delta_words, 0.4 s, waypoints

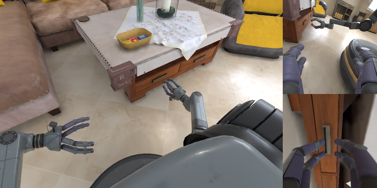R 202 766 722, -54 9 84, -5 -100 7, 27, tips 22 -24 176, 22 23 176, -22 23 176, -22 -23 176. L -266 633 256, 89 34 31, 41 -29 -86, 151, tips 22 88 176, 22 -88 176, -22 -88 176, -22 88 176. Camera 832, 0 78 63, 100 0 0

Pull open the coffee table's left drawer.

R down 9 tipaway 0 open 1i500500500m500500500r500500500 L left 1 down 8
